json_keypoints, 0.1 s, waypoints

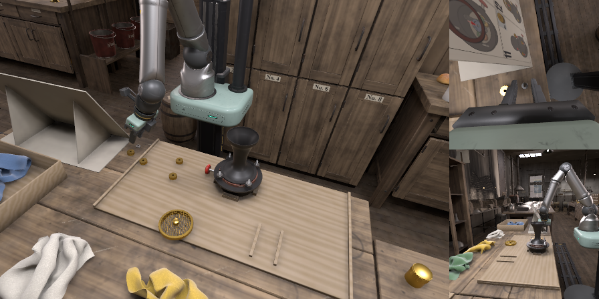R 400 -69 43, -2 -42 -91, -100 5 0, 28. Camera 1011 462 610, -74 -24 -62, -36 93 6
{"arm": {"points": [403.2, -18.1, 151.4, 424.5, -69.7, 42.4, 376.4, -67.4, 42.6]}}

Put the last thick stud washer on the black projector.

{"arm": {"points": [403.6, -16.9, 131.9, 424.9, -68.6, 23.1, 376.8, -66.2, 23.1]}}
